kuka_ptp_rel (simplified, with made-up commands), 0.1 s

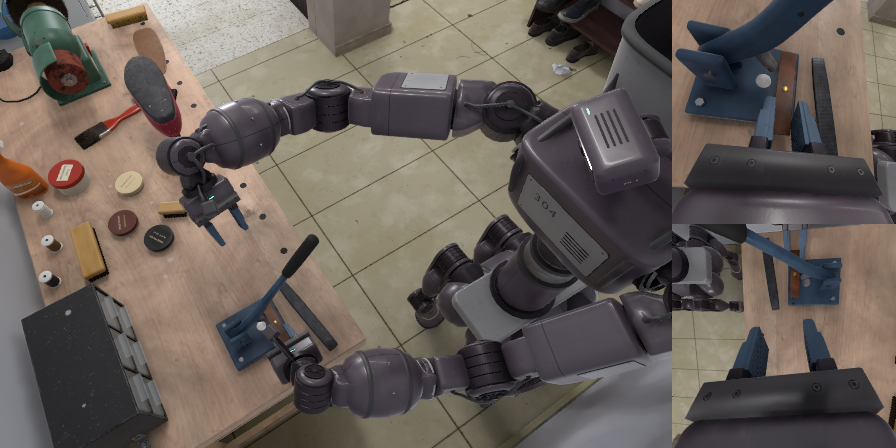R joints 77 59 -36 62 -72 102 -77, 734 -325 1118, -10 57 -81, 98 18 0, 44. L joints 65 -6 0 56 52 -79 117, 735 -135 936, 3 -83 -56, -100 -4 0, 22. Torso joints 205. Camera 734 148 1876, -22 -44 -87, -87 49 -3

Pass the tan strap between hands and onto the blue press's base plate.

R: PTP_REL {A1 0.00, A2 -0.01, A3 0.00, A4 -0.05, A5 0.00, A6 0.01, A7 -0.04}
L: PTP_REL {A1 0.37, A2 -0.20, A3 0.02, A4 -1.02, A5 -0.02, A6 0.58, A7 -0.41}
L: GRIP(0.2)
